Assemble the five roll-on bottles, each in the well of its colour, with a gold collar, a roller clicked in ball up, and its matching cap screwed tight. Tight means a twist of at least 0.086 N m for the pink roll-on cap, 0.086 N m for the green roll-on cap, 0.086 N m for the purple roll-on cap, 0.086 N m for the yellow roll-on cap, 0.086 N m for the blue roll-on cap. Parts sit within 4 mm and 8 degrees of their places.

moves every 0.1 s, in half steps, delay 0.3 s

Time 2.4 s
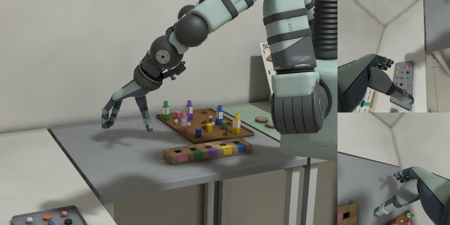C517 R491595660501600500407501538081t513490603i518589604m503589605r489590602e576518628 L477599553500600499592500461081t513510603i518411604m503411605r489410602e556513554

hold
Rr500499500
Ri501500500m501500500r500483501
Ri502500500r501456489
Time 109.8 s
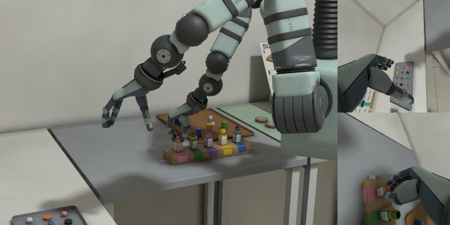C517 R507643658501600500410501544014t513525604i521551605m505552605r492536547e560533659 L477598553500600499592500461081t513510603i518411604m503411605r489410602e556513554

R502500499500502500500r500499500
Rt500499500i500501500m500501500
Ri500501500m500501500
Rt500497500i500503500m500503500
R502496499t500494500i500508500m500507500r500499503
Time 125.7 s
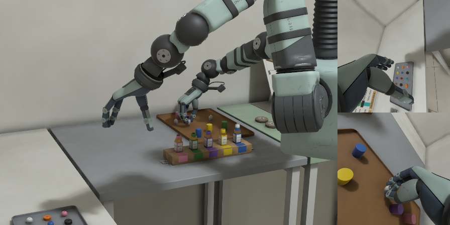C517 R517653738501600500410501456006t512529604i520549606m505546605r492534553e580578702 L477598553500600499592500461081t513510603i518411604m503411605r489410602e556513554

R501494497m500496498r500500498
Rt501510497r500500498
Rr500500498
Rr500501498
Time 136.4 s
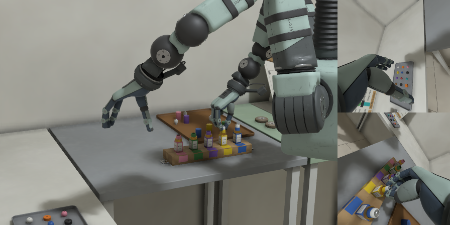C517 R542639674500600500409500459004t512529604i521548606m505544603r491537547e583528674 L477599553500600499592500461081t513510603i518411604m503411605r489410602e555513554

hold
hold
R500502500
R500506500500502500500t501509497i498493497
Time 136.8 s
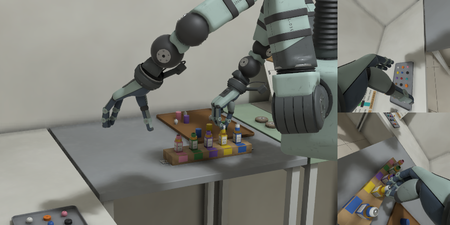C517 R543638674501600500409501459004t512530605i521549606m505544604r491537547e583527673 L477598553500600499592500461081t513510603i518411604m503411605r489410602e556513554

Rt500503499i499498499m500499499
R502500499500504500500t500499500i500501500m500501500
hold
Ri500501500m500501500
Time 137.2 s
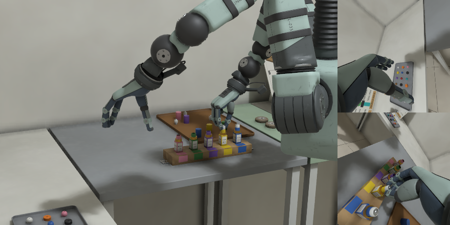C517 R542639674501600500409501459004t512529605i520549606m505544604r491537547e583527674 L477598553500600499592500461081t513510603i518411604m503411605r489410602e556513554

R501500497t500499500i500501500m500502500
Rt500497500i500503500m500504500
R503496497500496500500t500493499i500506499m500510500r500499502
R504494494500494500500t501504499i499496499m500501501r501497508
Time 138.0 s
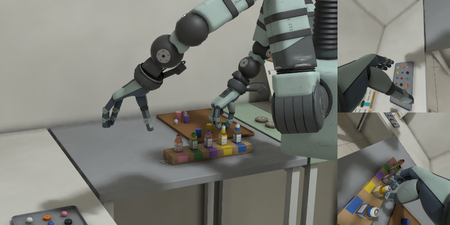C517 R543638674501600500409501459016t512524604i520554605m505551604r491535549e583527674 L477598553500600499592500461081t513510603i518411604m503411605r489410602e556513554

Rt501509497i499497499m500496498r500501498
Rt501512496i499495498m500495497r500500497
R501498497
R501494497t501511497i499494498m500494498r500500498
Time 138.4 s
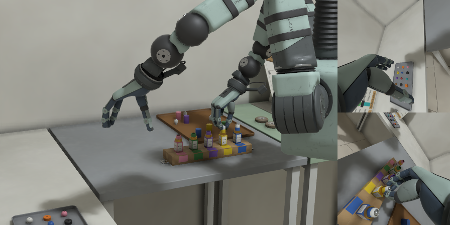C517 R543638674501600500409501459009t513527605i520549606m505548606r492534555e583527674 L477598553500600499592500461081t513510603i518411604m503411605r489410602e556513554

R501488497r500500498
R504486499r500500498
R502486499r500500498
R502488499
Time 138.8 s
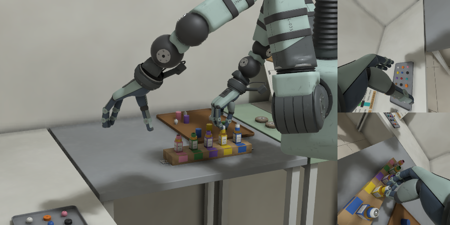C517 R542638674501600500409501459007t513529604i520549605m505548605r492534552e583527673 L477598553500600499592500461081t513510603i518411604m503411605r489410602e556513554

R501492497t501511496r500500498
R501496497
hold
Rr500501499
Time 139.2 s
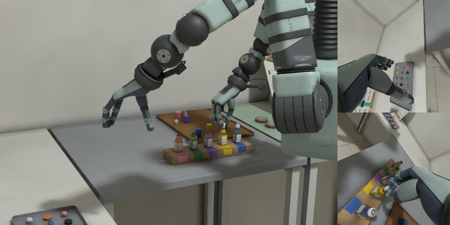C517 R543635674501600500409501459007t513529604i520549605m506547605r492534550e585525671 L477598553500600499592500461081t513510603i518411604m503411605r489410602e556513554

hold
R500502500
R500506500
R500510500r500501499
R502510499
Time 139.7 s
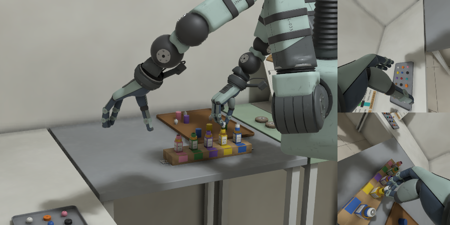C517 R543635674501600500409501459006t513529604i520549605m506548606r492535548e585525671 L477598553500600499592500461081t513510603i518411604m503411605r489410602e556513554

R502510499
R502508499
hold
hold
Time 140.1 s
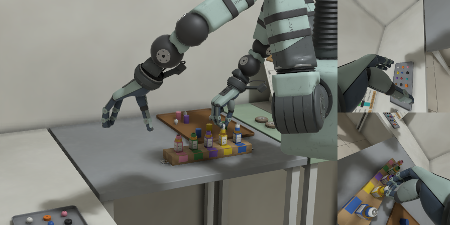C517 R542637674501600500409501459006t513529604i520549605m506548606r492536547e584526673 L477598553500600499592500461081t513510603i518411604m503411605r489410602e556513554

hold
R501504497
R501510497
R502514499
R504518499
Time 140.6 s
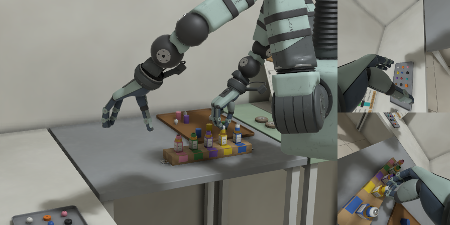C517 R542638674501600500409501459006t513529604i520549605m506548606r492536547e583527674 L477598553500600499592500461081t513510603i518411604m503411605r489410602e556513554

R504516499
R504510499
R504498499
R504490499
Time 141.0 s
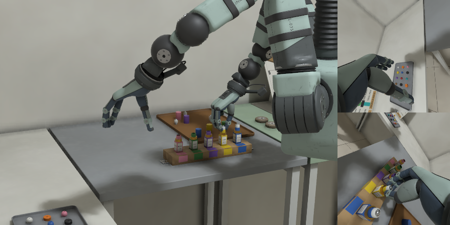C517 R542640674500600500409500459006t513529604i520549605m506547605r492536547e582528675 L477598553500600499592500461081t513510603i518411604m503411605r489410602e556513554

R502486499
R502486499
R503490497
hold
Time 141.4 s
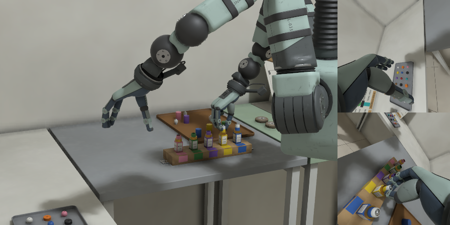C517 R542639674501600500409501459007t512529604i520549605m506547606r492536547e583528674 L477599553500600499592500461081t513510603i518411604m503411605r489410602e556513554

hold
hold
R500508500
R502514499t502508498i499495499m499496498
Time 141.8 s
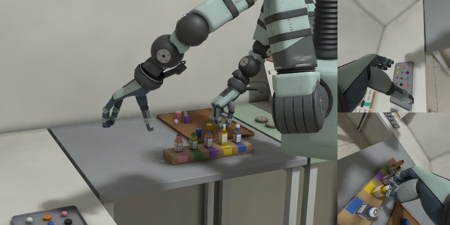C517 R543638674501600500409501459007t513529604i520549605m506547605r492536547e584526673 L477598553500600499592500461081t513510603i518411604m503411605r489410602e556513554

R502512499500502500500t501503499i500498499m500499499
R502504499501504502500t500499500i500500499m500501500
Ri500501500
R502500499502502499500t500499500m500502500
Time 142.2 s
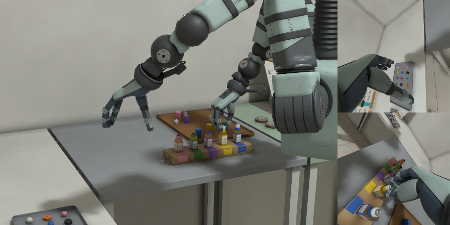C517 R543640674501600500409501459007t513529604i521550606m505547605r492536547e583528674 L477598553500600499592500461081t513510603i518411604m503411605r489410602e556513554

Rt500499500i500501500m500502500
R501498497500500500500t500497500i500503500m500504500
R501486497t500493500i500508499m500509500r500499502
R500472500t500493500i499507500r500499504
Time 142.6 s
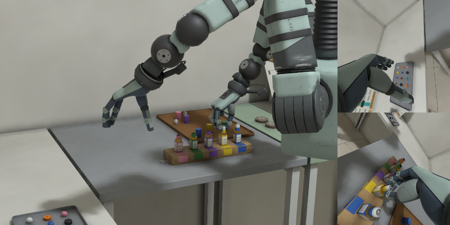C517 R543640674501600500408501461010t513527604i521551606m506548605r492536547e583528675 L477598553500600499592500461081t513510603i518411604m503411605r489410602e556513554

R497466510500502500500t500496500i499504500r500499504
R489470523500506500500r500499505
R473478551500512500500r500499505
R461484577500518500500
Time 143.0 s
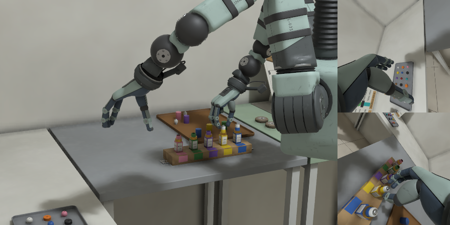C517 R542637674501600500408501461023t512521604i520558605m506556605r492535549e584526673 L477598553500600499592500461081t513510603i518411604m503411605r489410602e556513554

R452492595500522500500
R449498600500522500500
R447502600500524500500
R447504600501524502500
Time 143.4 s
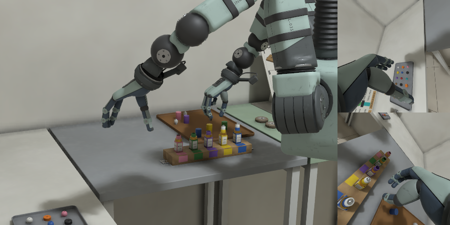C517 R536632687501600500404501470024t512521604i520558605m506558605r492534555e585526673 L477598553500600499592500461081t513510603i518411604m503411605r489410602e556513554

R447506600503524501500
R449510600503522501500
R449514598501522502500
R451520599501524502500
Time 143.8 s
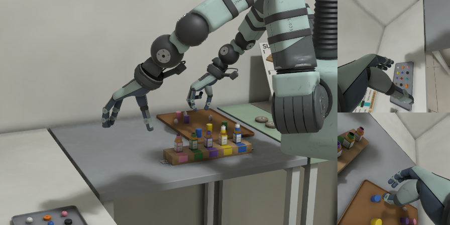C517 R525633709501600499401501487024t512521604i520558605m506558605r492534555e582533681 L477598553500600499592500461081t513510603i518411604m503411605r489410602e556513554

R451524597503524501500
R452530590503520501500
R459536573501516502500
R471540556500514500500
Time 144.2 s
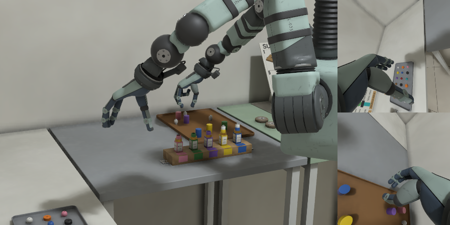C517 R514637730501600499400501504024t512521604i520558605m506558605r492534555e577546689 L477598553500600499592500461081t513510603i518411604m503411605r489410602e556513554

R484534533
R494524513503504501500
hold
R501502496
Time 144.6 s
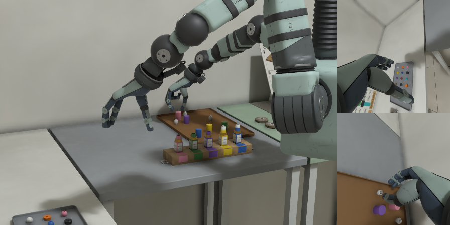C517 R507646745501600499401502515024t512521604i520558605m506558605r492534555e573565696 L477598554500600499592500461081t513510603i518411604m503411605r489410602e556513554

hold
R501498497
hold
hold
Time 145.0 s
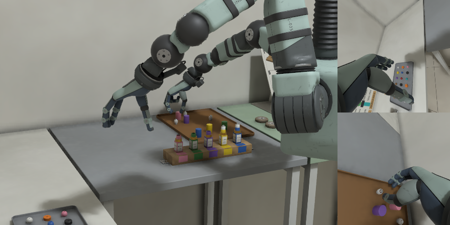C517 R506648746501600500401501516024t512521604i520558605m506558605r492534555e572569697 L477598553500600499592500461081t513510603i518411604m503411605r489410602e556513554

R501496496
R501494496
hold
hold
hold
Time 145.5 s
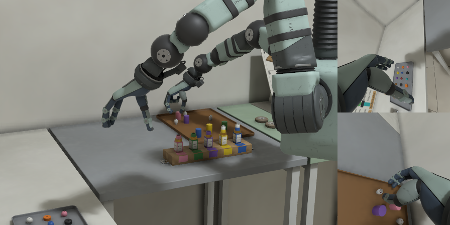C517 R506648746501600500401501516024t512521604i520558605m506558605r492534555e572569697 L477598553500600499592500461081t513510603i518411604m503411605r489410602e556513554

R503510497500498500500
R503522497
R503534497500498500500
R502536495
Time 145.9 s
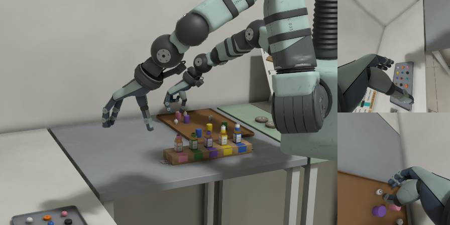C517 R506648746501600500401501516024t512521604i520558605m506558605r492534555e572569696 L477598553500600499592500461081t513510603i518411604m503411605r489410602e556513554

R503528497
R501516497t500501500i500498500m500498500
R501506496t500505500i500495500m500495500
R501500496500502500500i500495500
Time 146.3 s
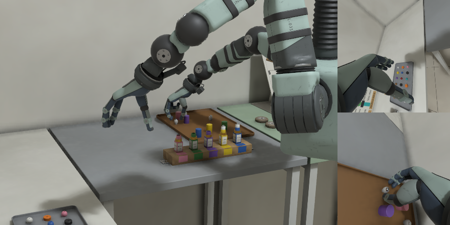C517 R506655746501600500401501515024t512521604i520558605m506558605r492534555e572574697 L477598553500600499592500461081t513510603i518411604m503411605r489410602e556513554

Ri500494500m500495500
Rt500504500i500494500m500495500
Rt500504500i500494500m500495500
Ri500494500m500495500
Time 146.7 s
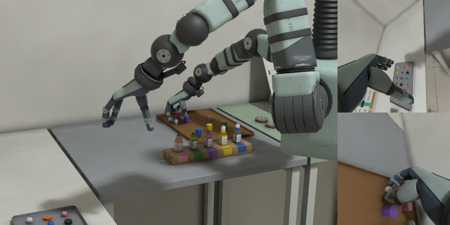C517 R506657746501600499401501515016t513525604i520553606m506553605r492534555e571576697 L477598553500600499592500461081t513510603i518411604m503411605r489410602e556513554

R501496497t500499500i500498500m500495500
R503492497t500502499i499497499m500499499
R503486497t501508498i499496498m499498498r500500499
R501480497t501513497i499495498m499498498r500500497
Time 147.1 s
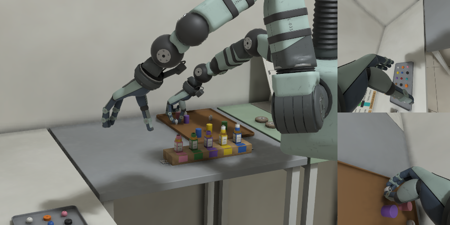C517 R506657746501600499401501516009t512527605i520548606m506548606r492534555e571576697 L477598553500600499592500461081t513510603i518411604m503411605r489410602e556513554

R501470496
R502466495t501510497m500496498
R501468497i499494498r500500498
R501478497r500500498
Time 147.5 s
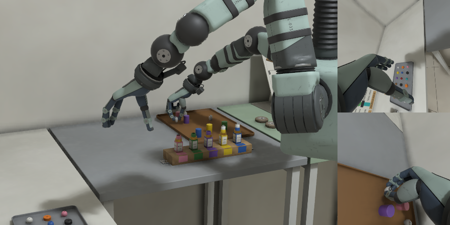C517 R506654746501600500401501516007t512528604i520547606m505548605r492534553e571574697 L477598553500600499592500461081t513510603i518411604m503411605r489410602e556513554

Rr500500498
hold
Ri498494498r500500498
hold
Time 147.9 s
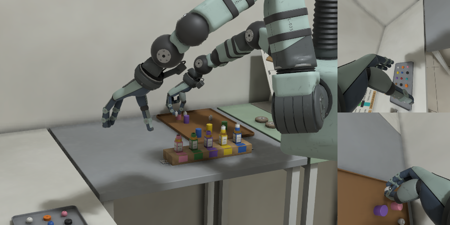C517 R506649746501600499401501515007t512528604i521547606m505548605r492534551e572570697 L477598553500600499592500461081t513510603i518411604m503411605r489410602e556513554

R503494497t502510497r500501498
R504484492t502511497
R504472486i498493497m500495498
R511460463500496500500r500501499
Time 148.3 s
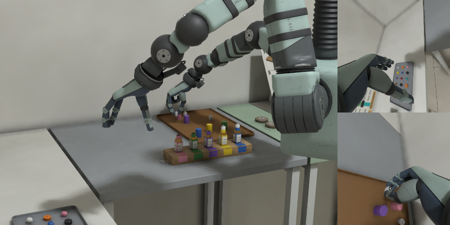C517 R506649746501600499401501516007t512528604i520547606m505548605r492534549e572570697 L477598553500600499592500461081t513510603i518411604m503411605r489410602e556513554

R519452439500494500500
R527452419500492500500
R532460409502490499500
R534470402500488500500
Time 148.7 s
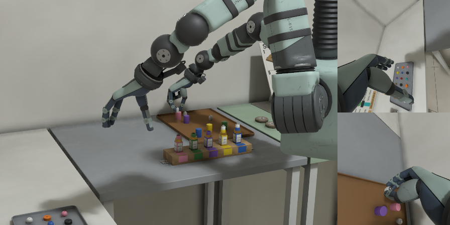C517 R508643741501600499401501514007t512528604i520547605m505547605r492535548e573563695 L477598554500600499592500461081t513510603i518411604m503411605r489410602e556513554

R534476400500488500500
R534482400499488498500
R534484400499488498500
R534486400497488499500
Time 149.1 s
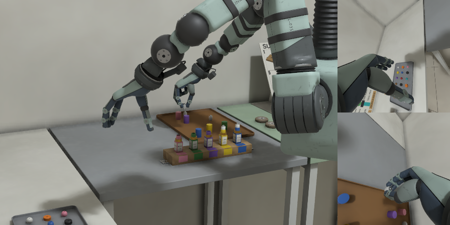C517 R514635722500600500400500507007t513528604i520547605m505547605r492535547e575544686 L477598553500600499592500461081t513510603i518411604m503411605r489410602e556513554

R535488397498488501500
R535494397500488500500
R535496397500488500500m500497499r499501499
R532500401499488498500
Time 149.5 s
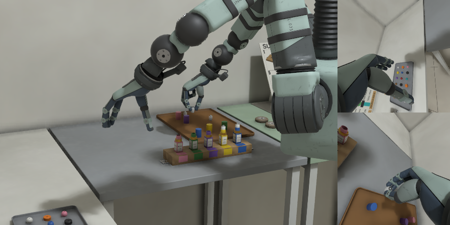C517 R520632701501600500400501498007t513528604i520547605m505547605r492535547e578532677 L477598553500600499592500461081t513510603i518411604m503411605r489410602e556513554

R531502405499488498500
R527508419500490500500
R523510437498492501500
R514512459
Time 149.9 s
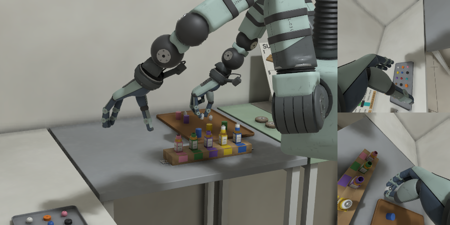C517 R527632680501600500401501490007t513528604i520547605m506548605r491536546e580525668 L477598553500600499592500461081t513510603i518411604m503411605r489410602e556513554

R507512478
R506508492
R503502497500498500500
hold
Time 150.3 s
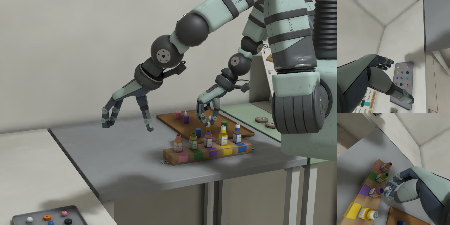C517 R530634669501600500401500485007t513528604i520547605m506548605r491536546e579523664 L477598553500600499592500461081t513510603i518411604m503411605r489410602e556513554

hold
hold
hold
R502500499
R503502501
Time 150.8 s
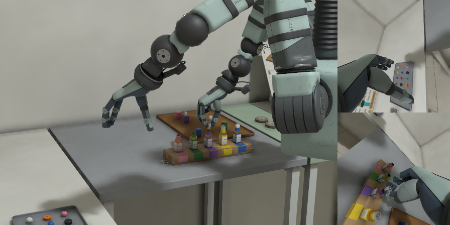C517 R531635668501600500401501484007t513528604i520547605m506548605r491536546e579523664 L477598553500600499592500461081t513510603i518411604m503411605r489410602e556513554

hold
Rt501511496i499494498
hold
hold
R501504497
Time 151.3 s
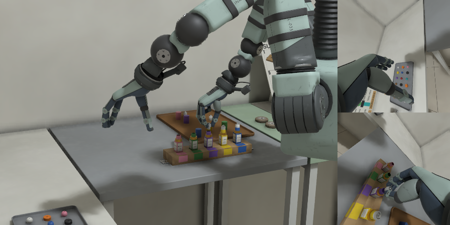C517 R531635668501600500401501484007t513528604i520547605m506548605r491536546e578524664 L477598553500600499592500461081t513510603i518411604m503411605r489410602e556513554

R499508498
R500510500
R502510499
R502508499
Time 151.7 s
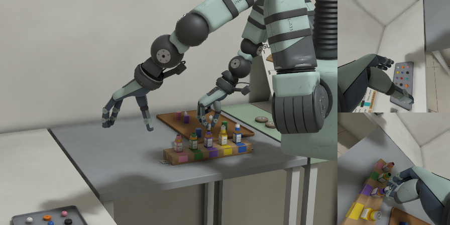C517 R531636668501600500401501484006t512529604i520548606m506548605r491536546e578524665 L477598553500600499592500461081t513510603i518411604m503411605r489410602e556513554

R501508497
hold
hold
hold
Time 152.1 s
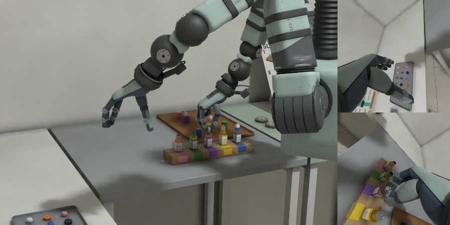C517 R531638669501600500401501484006t512529604i520548606m506548605r491536546e577526666 L477598553500600499592500461081t513510603i518411604m503411605r489410602e556513554

R502504499
R502510499
R502514499
R502516499
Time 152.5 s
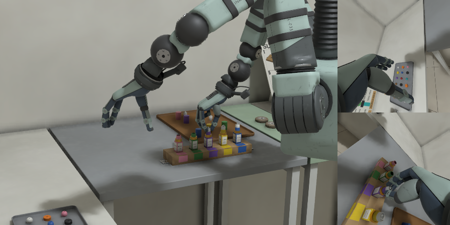C517 R531639668501600500401501484006t512529604i520548606m506548605r491536546e576526667 L477598553500600499592500461081t513510603i518411604m503411605r489410602e556513554

hold
hold
R504502501
R504494501
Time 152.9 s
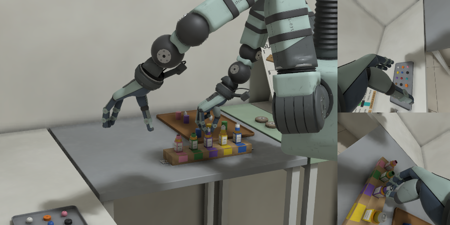C517 R530640668500600500401500484006t512529604i520547605m506548605r491536546e575527668 L477598553500600499592500461081t513510603i518411604m503411605r489410602e556513554

R502490499m499495498
R502488499
R504490499
hold
